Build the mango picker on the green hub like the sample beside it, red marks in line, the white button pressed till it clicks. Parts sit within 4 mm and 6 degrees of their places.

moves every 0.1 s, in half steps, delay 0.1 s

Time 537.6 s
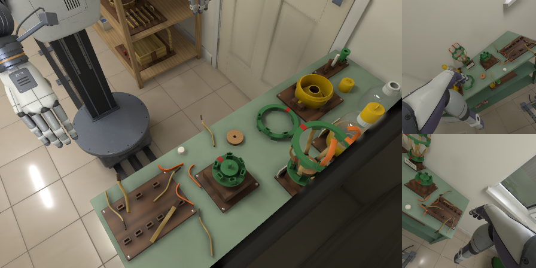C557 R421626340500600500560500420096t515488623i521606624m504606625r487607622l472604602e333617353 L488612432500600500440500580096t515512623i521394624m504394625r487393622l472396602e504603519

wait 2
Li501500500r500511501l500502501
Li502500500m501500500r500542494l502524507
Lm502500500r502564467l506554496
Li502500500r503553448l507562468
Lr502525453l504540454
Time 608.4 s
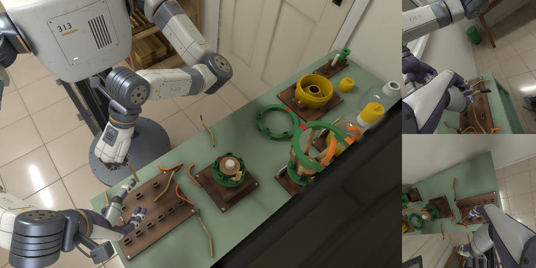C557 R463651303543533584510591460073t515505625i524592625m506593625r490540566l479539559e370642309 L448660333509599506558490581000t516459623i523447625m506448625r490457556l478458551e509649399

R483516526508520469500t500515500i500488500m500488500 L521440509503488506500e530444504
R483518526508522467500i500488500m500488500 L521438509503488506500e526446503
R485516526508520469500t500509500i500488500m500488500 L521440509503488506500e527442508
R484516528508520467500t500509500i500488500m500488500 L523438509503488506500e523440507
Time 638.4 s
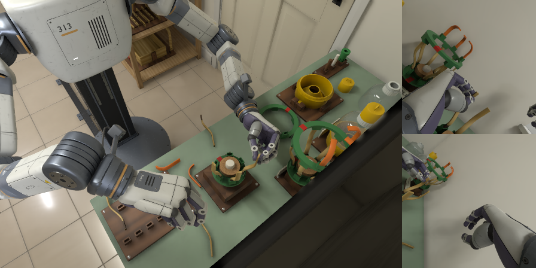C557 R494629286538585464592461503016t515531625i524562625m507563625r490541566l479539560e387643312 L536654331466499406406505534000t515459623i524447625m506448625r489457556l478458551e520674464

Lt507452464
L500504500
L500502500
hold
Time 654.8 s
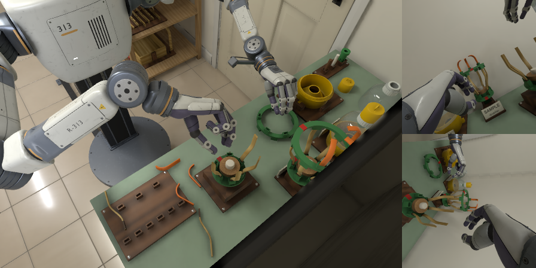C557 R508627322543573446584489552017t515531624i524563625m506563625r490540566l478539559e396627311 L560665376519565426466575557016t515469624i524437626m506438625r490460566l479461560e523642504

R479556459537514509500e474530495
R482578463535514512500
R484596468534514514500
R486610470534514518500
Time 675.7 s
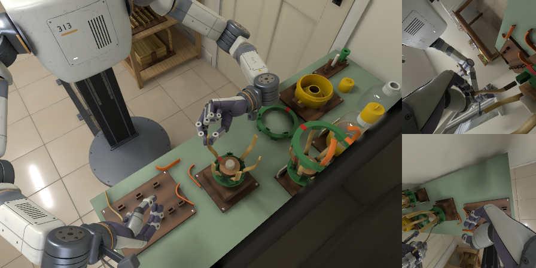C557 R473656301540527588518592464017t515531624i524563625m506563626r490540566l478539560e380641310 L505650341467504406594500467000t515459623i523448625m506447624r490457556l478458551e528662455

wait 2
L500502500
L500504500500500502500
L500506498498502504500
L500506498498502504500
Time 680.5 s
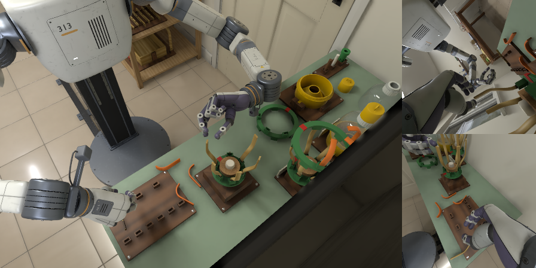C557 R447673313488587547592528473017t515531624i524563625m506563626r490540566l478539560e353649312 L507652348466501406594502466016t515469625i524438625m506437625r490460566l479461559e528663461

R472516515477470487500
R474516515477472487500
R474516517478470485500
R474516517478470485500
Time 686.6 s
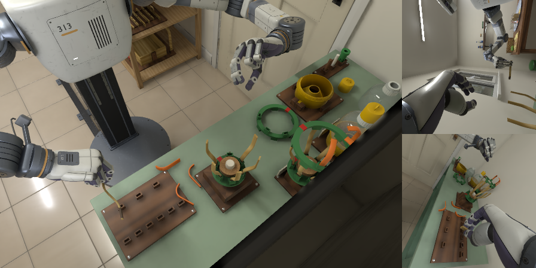C557 R440654318518598495595484529000t514541623i524552625m506554626r490542556l478542551e335642315 L527623366475532408576565502016t515469625i524438625m506437625r490460566l479461559e534642483

R523438493507508495500 L522496519516494518500
R523438493507508495500 L516494514510496513500
R523438493507508495500 L509496507507498507500
R523438493507508495500 L503498504
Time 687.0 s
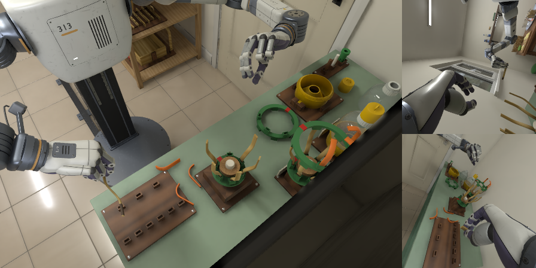C557 R444641317521598499595480523000t514541623i524552625m506554626r490542556l478542551e342639311 L531622370474538411568573511016t515469625i524438625m506437625r490460566l479461559e533638487

R525438495509510493500
R527440495509510493500 L500500500
R527440495509510493500
R527442495509510493500t512549461i492470481r500501500
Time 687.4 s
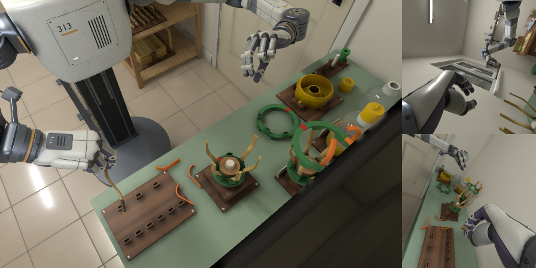C557 R450629316525597503596475516000t514541623i524552625m506554626r490542556l478542551e349636309 L532622371474539411567573512016t515469625i524438625m506437625r490460566l479461559e533638487

R533432496511514491500
R545418498516518486500
R557416499520522482500
R560430504524526483500e547474492
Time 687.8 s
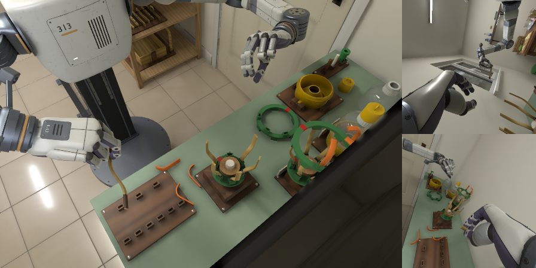C557 R456617316531595508595469505000t514541623i524552625m506554625r490543556l478542550e356632307 L532622370474539411567573512016t515469625i524438625m506437625r490460566l479461559e533638487

R558450507524528483500e533488496
R555470511525528481500e526500499
R553486515525528479500
R552496517527528479500
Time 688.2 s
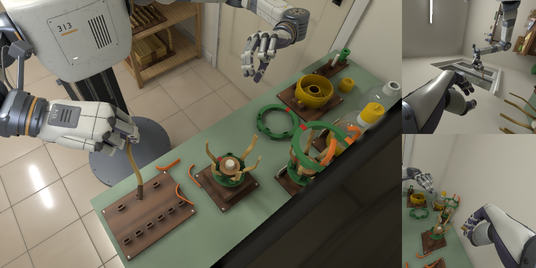C557 R468605317544588516589458482000t514541623i524552625m506554625r490543556l478542550e364629306 L532622370475538411567573512016t515469625i524438625m506437625r490460566l479461559e533638487

R552500519527528479500
R554504519525528481500
R554504519525528481500
R552502519525528481500
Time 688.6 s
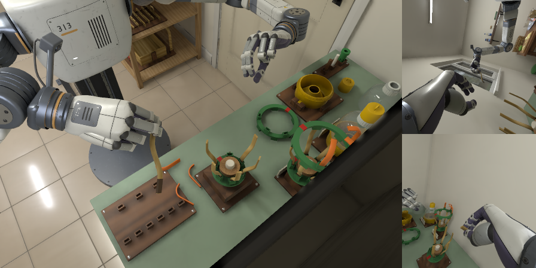C557 R479605321559578521577452458000t514541623i524552625m506554625r490543556l478542550e369633307 L532622370474539411567573512016t515469625i524438625m506437625r490460566l479461559e533638487

R550502518527526481500
R552504521527526481500
R554504521527528481500m497469477
R552504521525528481500
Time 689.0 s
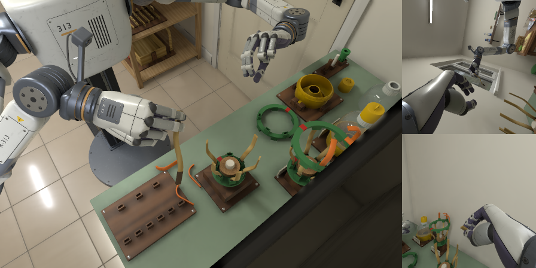C557 R490605324572565522562453437000t514541623i524552625m506554625r490543556l478542550e379639309 L532622370474539411567573512016t515469625i524438625m506437625r490460566l479461559e533638487

R552506521525528481500
R552510523525528481500
R551518525527530481500
R549526528527530481500e565542547
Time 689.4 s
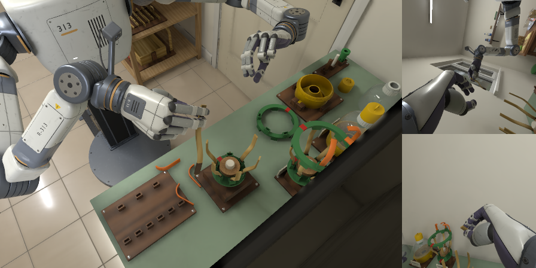C557 R502606329585550516540460418000t515541623i524552625m506553625r490543556l478542550e396650317 L532622370474539411567573512016t515469625i524438625m506437625r490460566l479461559e533638487

R546540532525528481500e550532539
R542554538525528481500e543538544
R537570543525528481500e543556560
R534580549527528481500e541572576
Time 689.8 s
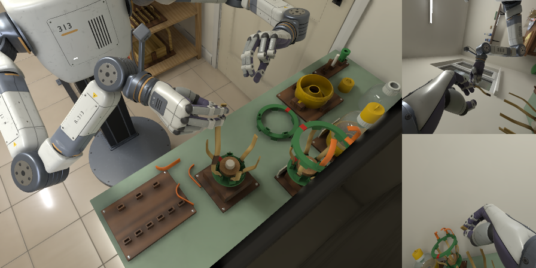C557 R510612334592538508521470407000t515541623i524552625m506553625r490543556l478542550e403655323 L532622370474539411567573512016t515469625i524438625m506437625r490460566l479461559e533638487

R531590554527528481500e535576585
R529596558525528481500e529560576
R523594557522526483500e521534553
R518588551520522484500e519510529
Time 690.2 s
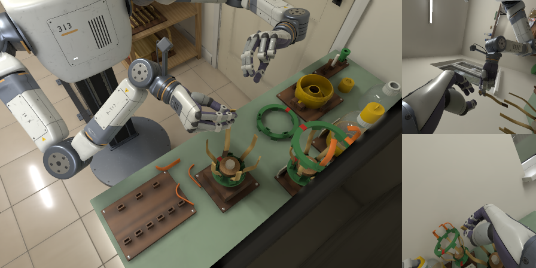C557 R517631346597524494497488401000t515541623i524552625m506553625r490543556l478542550e412670341 L532622370474538411567573512016t515469625i524438625m506437625r490460566l479461559e533638487

R513578538516518488500e516500514
R511564526511512491500e512494504
R506544513506506497500e507490495
R501528506e501488490
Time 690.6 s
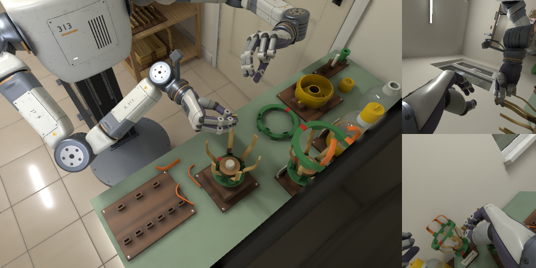C557 R520644352597517485486497401000t515541623i524552625m506553625r490543556l478542550e414670343 L532622370474538411567573512016t515469625i524438625m506437625r490460566l479461559e533638487

R500514500e499490490
Re499494494
hold
R500500500
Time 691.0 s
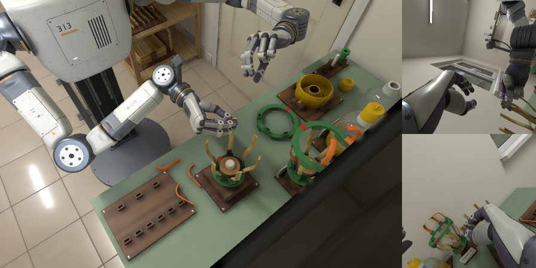C557 R520648353597517485485499401000t515541623i524552625m506553625r490543556l478542550e414668341 L532622370474538411567573512016t515469625i524438625m506437625r490460566l479461559e533638487

hold
Rt511549462
R500500500502502498500e504494497
R500502500502504496500e508490497
R502502500504506497500e512486500
R502502502507508495500e514488502
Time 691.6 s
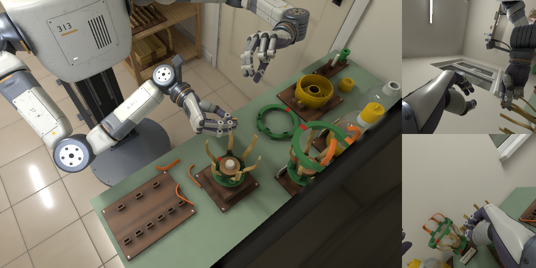C557 R520648353597517484484500401000t515541623i524552625m506553625r490543556l478542550e414667341 L532622370474538411567573512016t515469625i524438625m506437625r490460566l479461559e533638487

R502500500507510495500e516488504
R502500502507508495500e516488504
R502502500504506497500e512486500
R502504500e507486493
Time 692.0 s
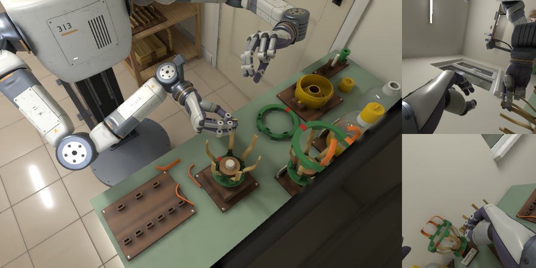C557 R520648353597514479478505403000t515541623i524552625m506553625r490543556l478542550e417665341 L532622370474538411567573512016t515469625i524438625m506437625r490460566l479461559e533638487

R500506498e505486491
R500508500e501488490
R500508500e501492494
R500508500
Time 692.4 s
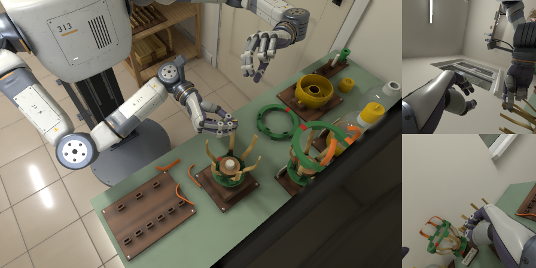C557 R521650352597513478477506403000t515541623i524552625m506553625r490543556l478542550e418662339 L532622370474538411567573512016t515469625i524438625m506437625r490460566l479461559e533638487

R500510500
R500514500
R500500498
hold
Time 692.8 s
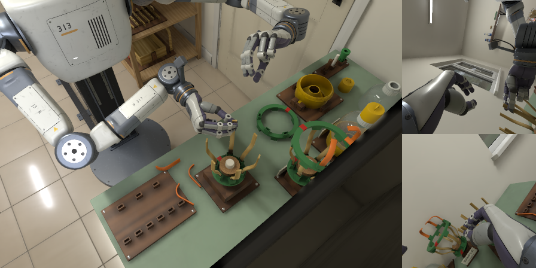C557 R520650353597513478477505403000t515541623i524552625m506553625r490543556l478542550e418662339 L531622371475538411567573512016t515469625i524438625m506437625r490460566l479461559e533638487

hold
hold
hold
hold
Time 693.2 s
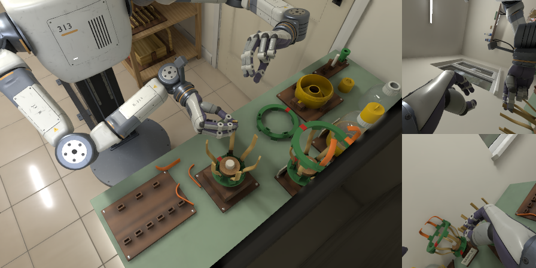C557 R521650352597513478477506403000t515541623i524552625m506553625r490543556l478542550e418662339 L532622370474538411567573512016t515469625i524438625m506437625r490460566l479461559e533638487

R500496500
R500492500
R500490500
R500490500
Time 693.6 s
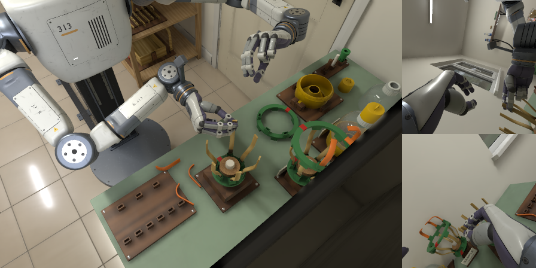C557 R520649352597514478477506403000t515541623i524552625m506553625r490543556l478542550e418662339 L532622370474538411567573512016t515469625i524438625m506437625r490460566l479461559e533638487

hold
R500496500
hold
hold
hold
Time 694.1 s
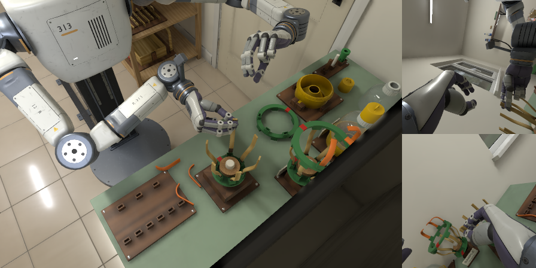C557 R520648352597514478477506403000t515541623i524552625m506553625r490543556l478542550e418661339 L532622370474538411567573512016t515469625i524438625m506437625r490460566l479461559e533638487

hold
R500502500
R502504500
R502506500t511549463i491469481m497469476
R500506502
R500508502
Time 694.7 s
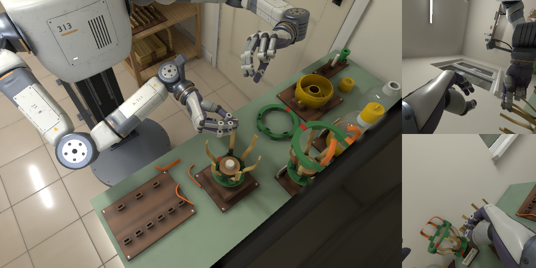C557 R521649352597514478477506403000t515541623i524552625m506553625r490543556l478542550e418662340 L532622370474538411567573512016t515469625i524438625m506437625r490460566l479461559e533638487

R500508500
R500510498
R500510500500498500500
R500512500
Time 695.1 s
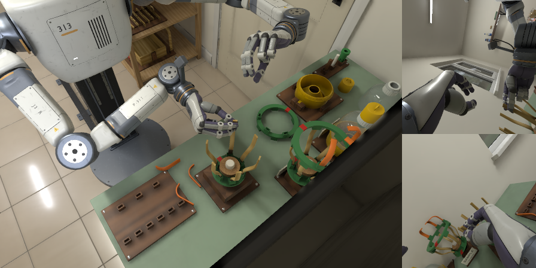C557 R521650353597513478477506403000t515541623i524552625m506553625r490543556l478542550e418662340 L532622370474538411567573512016t515469625i524438625m506437625r490460566l479461559e533638487

R500500498500500500500
hold
hold
hold
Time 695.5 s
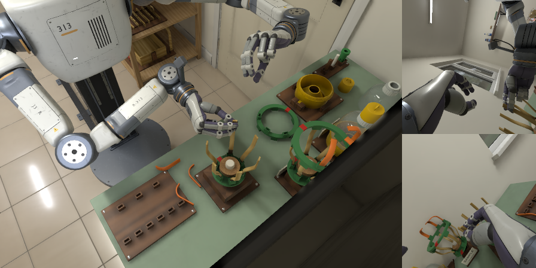C557 R521650352597513478477505403000t515541623i524552626m506553625r490543556l478542550e418663340 L532622370474538411567573512016t515469625i524438625m506437625r490460566l479461559e533638487

hold
hold
R500496500502500502500
R500492500
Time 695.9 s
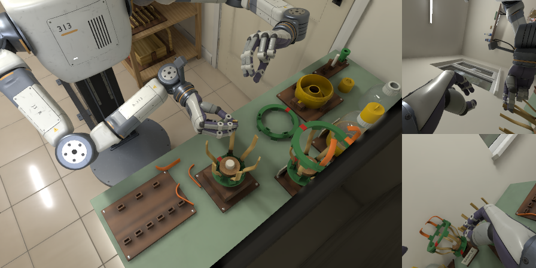C557 R521650352597513478477506403000t515541623i524552626m506553625r490543556l478542550e418663340 L532622370474538411567573512016t515469625i524438625m506437625r490460566l479461559e533638487

R500488502e505488495
R500488500e505482491
R500492500e505486493
hold
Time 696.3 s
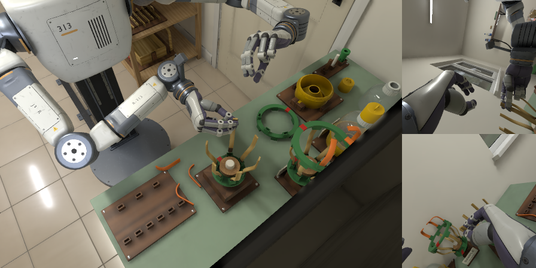C557 R521648353597514478477506403000t515541623i524552626m506553625r490543556l478542550e419661339 L532622370474538411567573512016t515469625i524438625m506437625r490460566l479461559e533638487

hold
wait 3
R500502498
R501504496500498498500
R499506494
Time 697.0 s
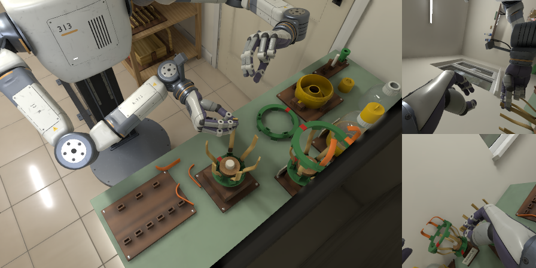C557 R521648352597514478477506403000t515541623i524552626m506553625r490543556l478542550e418660338 L532622370474538411567573512016t515469625i524438625m506437625r490460566l479461559e533638487

R499508496
R498508500
R500510500
R500510500
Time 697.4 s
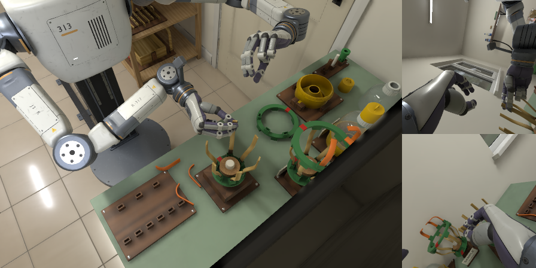C557 R520649352597513479478506403000t515541623i524552626m506553625r490543556l478542550e417661338 L532622370474538411567573512016t515469625i524438625m506437625r490460566l479461559e533638487

R500510500
R500510500
R500512500
R500512500
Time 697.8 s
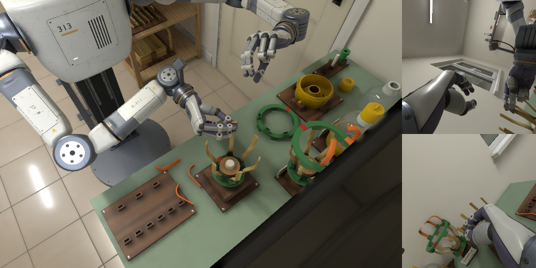C557 R520651352597513479478506403000t515541623i524552625m506553625r490543556l478542550e417662338 L532622370474538411567573512016t515469625i524438625m506437625r490460566l479461559e533638487

R500512500
R500510500
R500512500
R500512500e498498498
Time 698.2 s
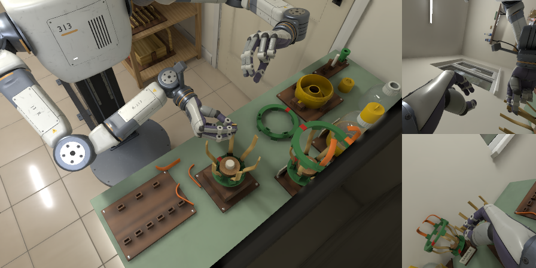C557 R520653352597513479478506403000t515541623i524552625m506553625r490543556l478542550e416663339 L532622370474538411567573512016t515469625i524438625m506437625r490460566l479461559e533638487

R500510500
R500506500
R500504500t511549464i491469480
hold
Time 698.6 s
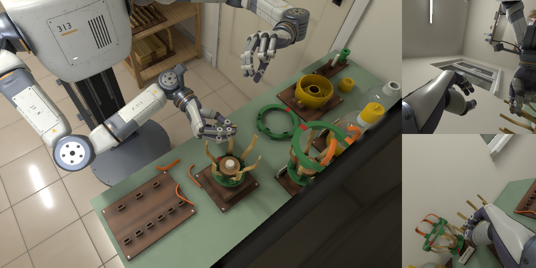C557 R520655352597513479478506403000t515541623i524552625m506553625r490543556l478542550e416663339 L532622370474538411567573512016t515469625i524438625m506437625r490460566l479461559e533638487

hold
Rt508540476i493476486m498476483 L504506501504498501500t500506500i500494500m500494500
Rt502515494i498491496m499491495 L508514501508496501500t500508500i500492500m500492500
Rt500499500i500501500m500501500 L514528502516492502500
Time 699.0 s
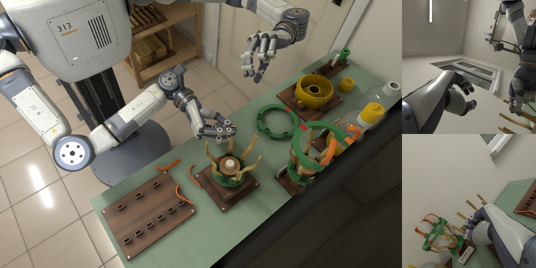C557 R520655352597513479478506403000t515540624i524552625m506553625r490543556l478542550e416663339 L532623371475540412567573514021t515471625i524435625m506435625r490460566l479461559e533638487

Rt500497500i500504500m500503500 L520540503522488501500i500496500
Rt500496500i500505500m500505500 L528550506528486502500
Rt501492500i500510499m500509499r500498504l500498504 L530556504532484502500
R496500501i500508500r500499504l500499503 L532560504534482502500
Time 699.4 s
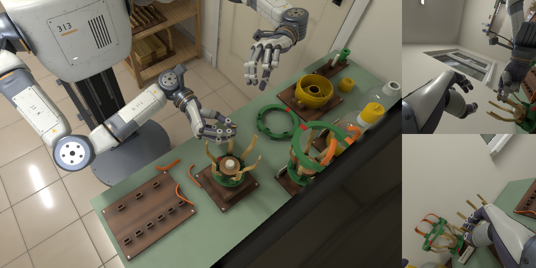C557 R520655352597513479478506403006t514536624i524556625m506557625r490543556l478542551e416663339 L537632371481553417565570530032t515477625i524429625m506429625r490460566l479461559e533635490

R490498503t501496500m500504500r500498507l501498506 L532562504536482503500
R481490504i500501500l501499502 L534562504536482503500
R475482505498500500500r500500504l501498503e488512498 L534562504536482503500
R475470507494498499500r500500502l501499503e485520504 L534562502536482503500
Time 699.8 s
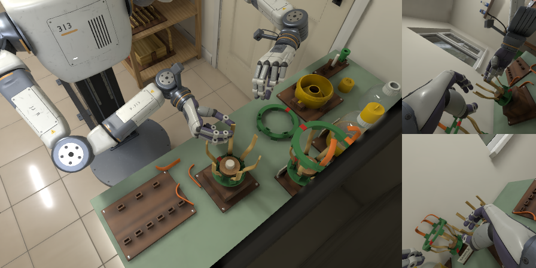C557 R517654352597513479478506403017t515531624i524562625m506563625r490541563l479539556e414664338 L544646373490573433557559556032t515477625i524429625m506429625r490460566l479461559e533631491

R477460509490498499500r500500502e487522506 L532562502536482503500
R481448510482496498500r500500502e490512503 L532562502534482502500
R485446510474494497500r500500502l500500501 L532564502534482502500
R488446513468494496500 L534562502536482503500
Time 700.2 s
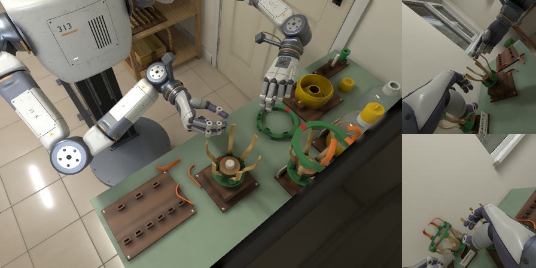C557 R513646354597511480480498402017t515531624i524562625m506563625r490541565l479539559e413667339 L550658374495586449549547573032t515477625i524429625m506429625r490460566l479461559e534631489

R490450513464492497500 L534564502536482503500
R493456511466492498500 L534564502534482502500
R493464509470494498500e498468471 L534564502534482502500
R495472507478496497500 L532562500534482502500
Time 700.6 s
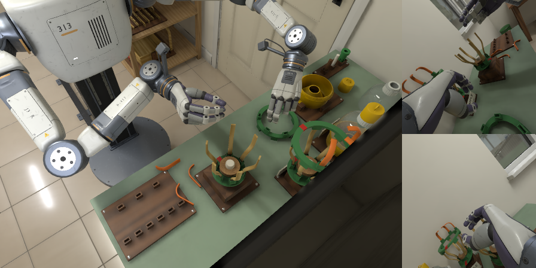C557 R511636357598505483485475404017t515531624i524562625m506563625r490541566l479539559e412662334 L557671375498595470539528588032t515477625i524429625m506429625r490460566l479461559e536632484

R497482506484496498500 L530562500534482502500
L526562501528486502500
R500498500 L520558501520490501500
L512552502512494500500
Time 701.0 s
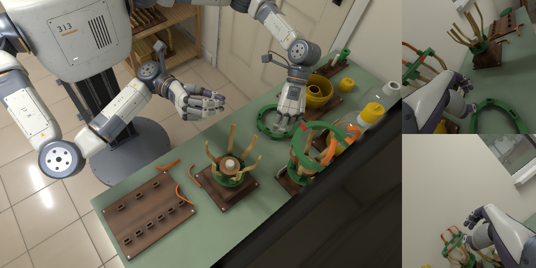C557 R511633358599503485487467407017t515531624i524562625m506563625r490541566l479539559e412659331 L563683376499600491528509595032t515477625i524429625m506429625r490460566l479461559e537635476

L506542501506496499500
L502530500
L500520498
L500508498500500500500
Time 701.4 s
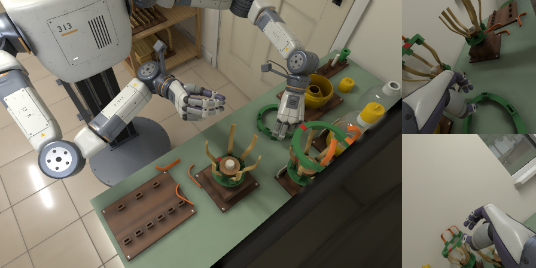C557 R511633358599503485487467407017t515531624i524562625m506563625r490541566l479539559e412659331 L564691376499600495526505596032t515477625i524429625m506429625r490460566l479461559e537637473

hold
L500500500
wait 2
L500506500
L500514500
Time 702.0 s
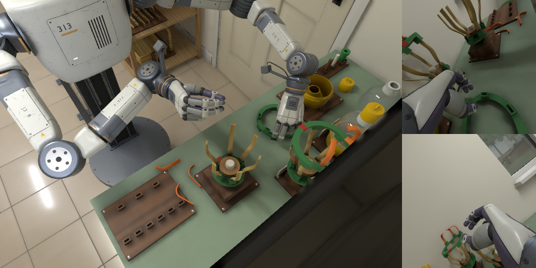C557 R511633358599503485487467407017t515531624i524562625m506563625r490541566l479539559e412659331 L564692376499600495526505596032t515477625i524429625m506429625r490460566l479461559e537637473

L498524500
L498530500
L498530500500500502500
L500524500
